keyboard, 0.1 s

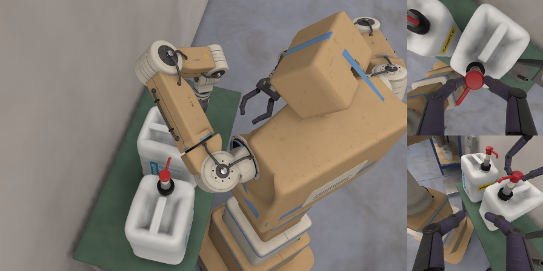R 209 1085 737, -55 61 -58, -75 -5 66, 36, tips 0 -26 146, 0 26 146. L 7 1084 710, -16 99 -6, -34 0 94, 31, tips 0 23 145, 0 -25 146. Base. Camera 2072, 4 86 51, 100 -4 0

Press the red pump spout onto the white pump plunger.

R> x1 L> x15
